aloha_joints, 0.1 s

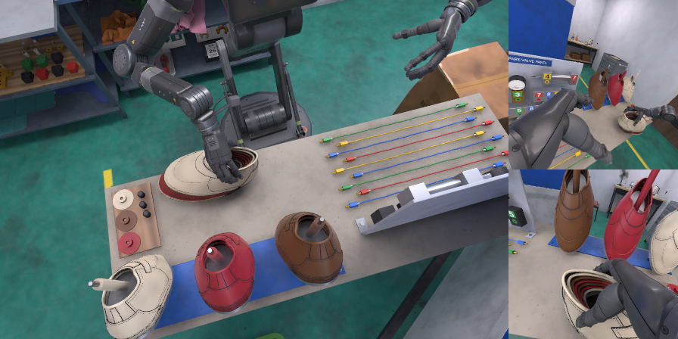R joints 3 48 -12 123 35 -65 56, 421 -254 130, 10 38 -92, 97 -25 0, 92, tips 15 -6 125, 21 99 126, 4 104 125, -12 109 121, -28 106 101. L joints 32 81 -26 116 130 -45 17, 391 217 379, -19 -83 -53, -96 26 -7, 96, tips 16 12 123, 21 -102 125, 3 -106 126, -13 -107 122, -27 -102 104. Torso joints 339. Base. Camera 808 -312 993, -37 10 -92, 33 94 -2
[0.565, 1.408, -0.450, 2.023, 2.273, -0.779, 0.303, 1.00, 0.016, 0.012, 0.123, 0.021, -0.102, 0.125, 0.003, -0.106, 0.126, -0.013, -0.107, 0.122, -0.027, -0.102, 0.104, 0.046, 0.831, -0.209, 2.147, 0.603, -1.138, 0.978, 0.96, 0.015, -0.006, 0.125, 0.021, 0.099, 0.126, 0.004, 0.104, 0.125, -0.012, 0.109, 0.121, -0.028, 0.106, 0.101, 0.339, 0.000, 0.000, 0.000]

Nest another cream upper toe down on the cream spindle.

[0.564, 1.410, -0.449, 2.024, 2.274, -0.778, 0.302, 1.00, 0.015, 0.012, 0.123, 0.021, -0.105, 0.125, 0.003, -0.106, 0.126, -0.013, -0.106, 0.122, -0.028, -0.104, 0.102, 0.033, 0.838, -0.187, 2.157, 0.626, -1.127, 0.986, 0.80, 0.015, 0.012, 0.127, 0.021, 0.089, 0.127, 0.004, 0.092, 0.125, -0.012, 0.104, 0.122, -0.028, 0.105, 0.102, 0.339, 0.000, 0.000, 0.000]
